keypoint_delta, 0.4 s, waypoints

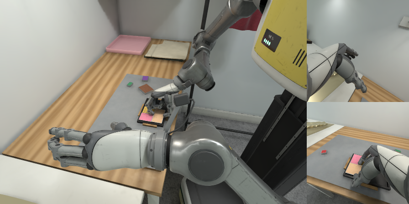R 16 521 509, -13 89 -44, -96 0 28, 21, tips 15 24 122, 17 76 124, 7 48 73, -11 45 64. L -137 277 234, -66 39 64, 75 34 57, 104, tips 9 10 133, 25 -112 135, 7 -113 135, -11 -113 131. Base. Camera 555, -1 66 75, 100 1 0

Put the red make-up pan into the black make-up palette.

R479479478521503506506503499t499496500i499506500m500499505r500499505 L500500500500500500500500500
